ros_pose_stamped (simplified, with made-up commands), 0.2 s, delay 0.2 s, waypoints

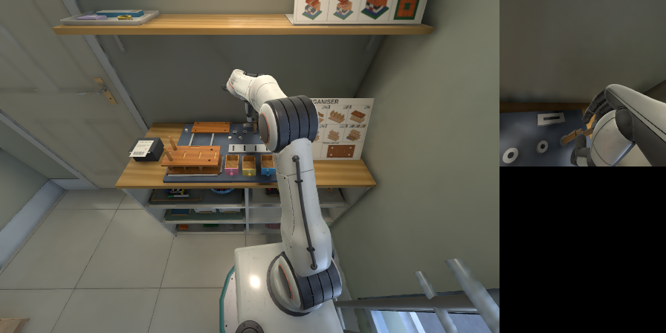R 798 18 108, 2 -3 -100, 69 -72 3, 11, tips 24 44 154, 25 90 156, 9 62 105, -14 57 94, -31 55 85. Base. Camera 18 147 655, 64 -8 -77, -12 -99 0
pose: {position: {x: 0.7985, y: 0.0177, z: 0.1081}, orientation: {x: 0.928, y: 0.373, z: 0.004, w: 0.016}}
gripper: {position: 0.0110}
thumb: {thumb_x: 0.0241, thumb_y: 0.0436, thumb_z: 0.1544}
index: {index_x: 0.0250, index_y: 0.0899, index_z: 0.1562}
middle: {middle_x: 0.0089, middle_y: 0.0619, middle_z: 0.1052}
ring: {ring_x: -0.0139, ring_y: 0.0572, ring_z: 0.0940}
little: {little_x: -0.0306, little_y: 0.0553, little_z: 0.0847}
base: {forward: 0.0000, left: 0.0000, turn_left: 0.000}

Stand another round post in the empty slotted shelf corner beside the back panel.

pose: {position: {x: 0.7985, y: 0.0181, z: 0.0948}, orientation: {x: 0.928, y: 0.373, z: 0.004, w: 0.016}}
gripper: {position: 0.0095}
thumb: {thumb_x: 0.0241, thumb_y: 0.0451, thumb_z: 0.1544}
index: {index_x: 0.0241, index_y: 0.0890, index_z: 0.1566}
middle: {middle_x: 0.0087, middle_y: 0.0615, middle_z: 0.1049}
ring: {ring_x: -0.0139, ring_y: 0.0572, ring_z: 0.0941}
little: {little_x: -0.0298, little_y: 0.0561, little_z: 0.0841}
base: {forward: 0.0005, left: 0.0002, turn_left: 0.000}
